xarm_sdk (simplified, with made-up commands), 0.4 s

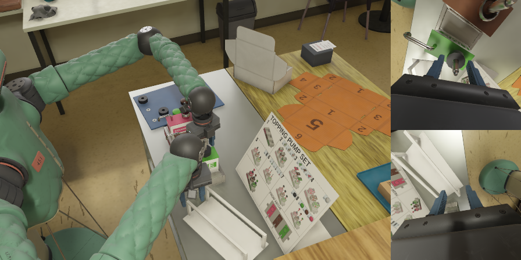R 640 -300 201, 0 0 -100, -99 -17 0, 46. L 719 -47 155, 0 0 -100, 89 45 0, 54. Camera 597 -959 1082, 8 73 -68, 99 -16 -6
right.set_servo_cartesian([640.3, -300.4, 201.0, -180.0, 0.0, -80.4])
right.set_gripper_position(354)
left.set_servo_cartesian([719.5, -46.5, 155.2, -180.0, -0.1, 116.8])
left.set_gripper_position(415)

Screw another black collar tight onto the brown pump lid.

right.set_servo_cartesian([639.7, -300.0, 201.4, -179.9, -0.1, -80.4])
left.set_servo_cartesian([695.7, 10.3, 213.8, -180.0, -0.2, 135.3])
left.set_gripper_position(469)
